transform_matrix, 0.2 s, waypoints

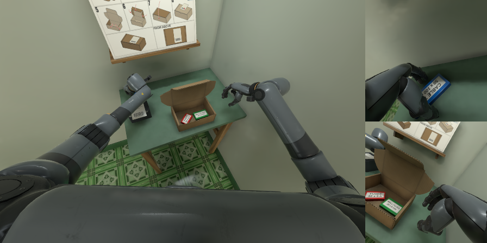R 573 -219 939, 3 25 -97, 89 43 14, 36, tips 17 20 124, 26 73 125, 6 73 124, -13 40 67. L 706 329 818, 10 0 -100, -54 -84 -5, 75, tips 17 -1 123, 28 -92 125, 6 -92 125, -13 -40 66. Base. Head 2 58. Camera 119 2 1446, 53 2 -85, 3 -100 0
right matrix: -0.451 0.892 0.029 0.573 0.867 0.431 0.251 -0.219 0.211 0.138 -0.968 0.939; gripper: 0.036; thumb: 0.017 0.020 0.124; index: 0.026 0.073 0.125; middle: 0.006 0.073 0.124; ring: -0.013 0.040 0.067
left matrix: 0.834 -0.543 0.096 0.706 -0.546 -0.838 0.000 0.329 0.081 -0.052 -0.995 0.818; gripper: 0.075; thumb: 0.017 -0.001 0.123; index: 0.028 -0.092 0.125; middle: 0.006 -0.092 0.125; ring: -0.013 -0.040 0.066
base: 0.000 0.000 0.000
head: 0.032 1.016

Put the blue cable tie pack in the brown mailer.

right gripper: 0.037
left matrix: 0.834 -0.543 0.096 0.706 -0.546 -0.838 0.000 0.329 0.081 -0.053 -0.995 0.818; gripper: 0.064; thumb: 0.017 -0.007 0.123; index: 0.028 -0.087 0.125; middle: 0.006 -0.087 0.125; ring: -0.013 -0.041 0.066
head: 0.030 1.015
